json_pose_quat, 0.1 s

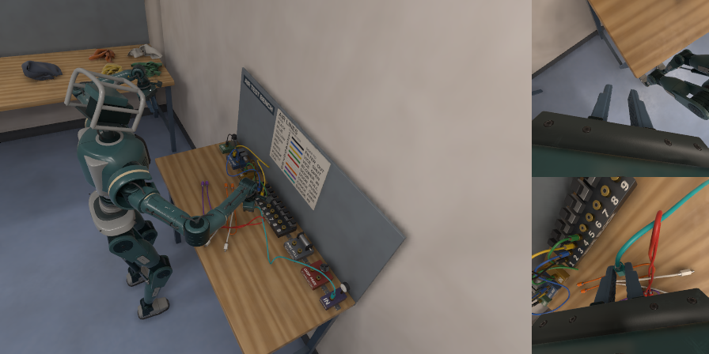R 509 -350 181, 27 15 -95, -55 -79 -28, 16. L 312 415 283, 19 -22 -96, -73 -68 1, 27. Base. Camera -53 -1132 1344, 44 56 -70, 85 -51 13
{"right": {"position": [0.509, -0.350, 0.181], "rotation": [0.115, -0.939, 0.306, -0.104], "gripper": 0.016}, "left": {"position": [0.312, 0.415, 0.283], "rotation": [0.062, 0.907, -0.396, 0.132], "gripper": 0.027}, "base": [0.000, 0.000, 0.000]}

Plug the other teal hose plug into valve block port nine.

{"right": {"position": [0.522, -0.383, 0.181], "rotation": [0.086, -0.951, 0.237, -0.179], "gripper": 0.000}, "left": {"rotation": [0.063, 0.907, -0.395, 0.132]}}
